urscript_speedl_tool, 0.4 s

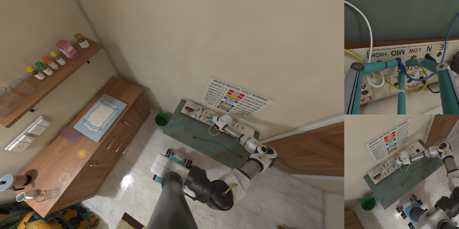R 387 1160 474, -20 90 38, -50 -43 75, 20, tips 0 -16 199, 14 8 199, -14 8 199. Base. Camera 1991, -1 91 42, 100 1 0

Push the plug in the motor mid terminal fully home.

speedl(in_tool([0.001, 0.011, -0.003, 0.78, -0.02, 0.00]), a=5)
rq_move(233)
set_thumb([0.000, 0.009, 0.000])
set_index([-0.009, -0.004, 0.000])
set_middle([0.007, -0.004, 0.000])
set_base([0.000, 0.000, 0.000])
